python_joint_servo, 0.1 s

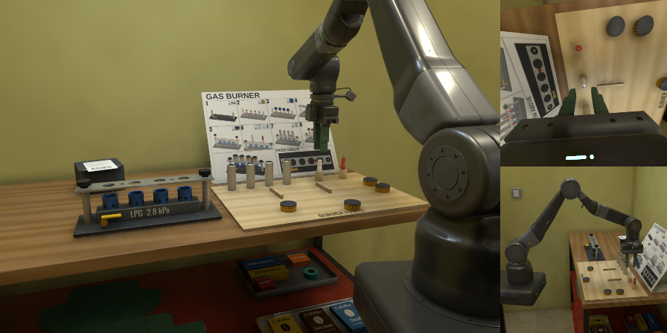R joints -12 49 63 0 68 88, 667 68 112, 0 0 -100, -97 -24 0, 29. Torso joints 435. Base. Camera -409 337 325, 97 -6 -24, -6 -100 -1
arm.servo_j([-0.217, 0.850, 1.102, 0.003, 1.187, 1.542])
arm.gripper.move(0.029)
torso.move(0.435)
base.move(0.000, 0.000, 0.000)

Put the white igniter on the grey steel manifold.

arm.servo_j([-0.219, 0.868, 1.109, 0.003, 1.163, 1.544])
